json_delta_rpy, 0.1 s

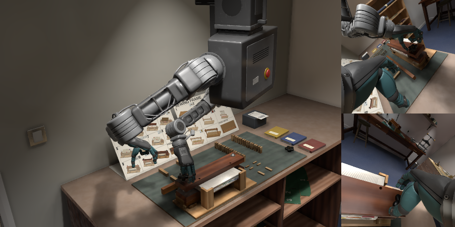R 159 184 161, 0 2 -100, -81 58 1, 61, tips 16 8 124, 24 83 126, 6 84 125, -10 41 66. L 361 245 201, 0 0 -100, 58 81 0, 87, tips 15 4 124, 23 -97 126, 6 -98 125, -10 -40 66. Base. Camera -661 1316 1059, 57 -72 -39, -80 -60 -6

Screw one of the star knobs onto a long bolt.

{"right": {"position": {"x": -0.2, "y": -0.5, "z": -0.2}, "grip": 0.61, "thumb": {"thumb_x": -1.1, "thumb_y": -0.2, "thumb_z": 0.0}}}
